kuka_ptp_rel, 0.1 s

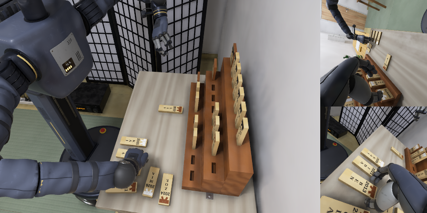R joints 104 50 -136 98 -35 45 86, 454 -202 826, -2 1 -100, -23 97 2, 44, tips 15 17 124, 23 76 125, 7 76 125, -9 40 66, -21 39 59. L joints 121 99 -115 130 114 -56 -81, 408 303 998, 54 -6 -84, 10 99 0, 44, tips 15 -17 124, 24 -76 125, 7 -76 125, -9 -40 66, -21 -39 59. Torso joints 658. Base. Camera 708 -489 1585, -27 60 -76, 93 36 -5

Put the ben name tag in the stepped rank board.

R: PTP_REL {A1 -0.56, A2 -0.06, A3 0.22, A4 -0.19, A5 -0.15, A6 -0.19, A7 -0.12}
R: GRIP(27.0)
R: SET_thumb({thumb_x 0.0, thumb_y 8.0, thumb_z 0.0})
R: SET_index({index_x 0.0, index_y -8.0, index_z 0.0})
R: SET_middle({middle_x 0.0, middle_y -7.0, middle_z 0.0})
